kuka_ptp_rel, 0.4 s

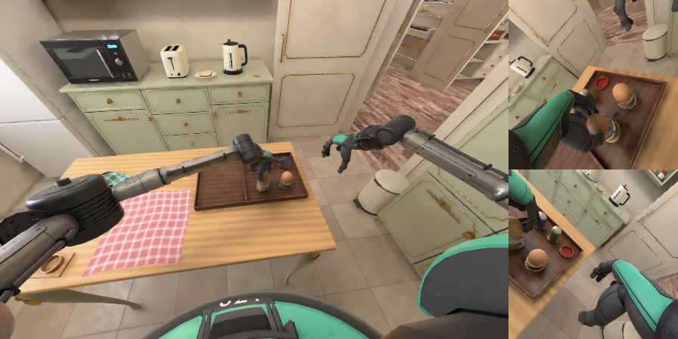R joints 12 69 -15 110 59 -58 17, 476 -350 142, 0 0 -100, 99 17 0, 68, tips 15 5 125, 24 88 125, 6 89 125, -10 40 66, -22 39 60. L joints 65 13 -83 85 39 -61 46, 497 -105 87, -1 -1 -100, -86 51 1, 33, tips 15 -21 125, 24 -70 125, 7 -69 125, -10 -42 58, -22 -41 52. Torso joints 368. Base. Head -8 46. Camera 90 -11 565, 67 -10 -74, -14 -99 0

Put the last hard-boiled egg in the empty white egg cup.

R: PTP_REL {A1 0.05, A2 -0.04, A3 -0.04, A4 -0.01, A5 -0.03, A6 -0.04, A7 0.00}
R: GRIP(68.3)
L: PTP_REL {A1 -1.00, A2 -0.49, A3 -0.86, A4 -1.68, A5 -0.97, A6 1.76, A7 0.16}
L: GRIP(18.6)
